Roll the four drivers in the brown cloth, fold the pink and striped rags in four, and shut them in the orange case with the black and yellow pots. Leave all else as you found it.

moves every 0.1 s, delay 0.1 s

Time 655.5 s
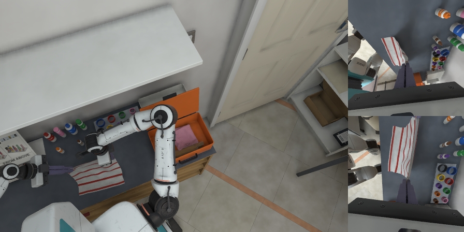C567 R423781312500600503470497595002e492689326 L376781297554582519473495596002e332708211

R494510517503500501500 L494509518503500501500
R495510516503500501500 L494510517503500501500
R495510517503500501500 L494511517502499501500
R495510517502500501500e498510504 L495511517503499501500
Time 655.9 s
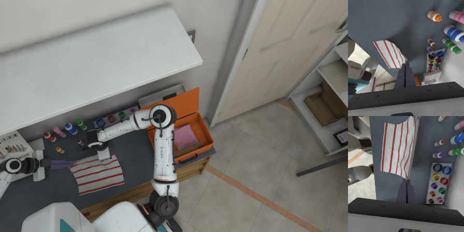C567 R421785319499600506470494595002e491692328 L374785304554582522473492596002e334713217

R495510517502500501500e499514505 L495510517503500501500
R495509518503500501500e500511504 L494509518503500501500
R495508518503500501500e498508503 L494508518
R494507519503500501500e497505502 L494507518502499501500
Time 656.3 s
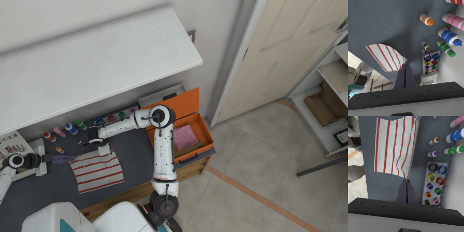C567 R418790327497600509470491595002e490697329 L372790312553581525473488596002e337717222

R494506519503500501500 L494507519503500502500
R495505519503500501500 L494506519503500502500
R495504519 L494505518503499501500
R496504515502500501500 L495503515
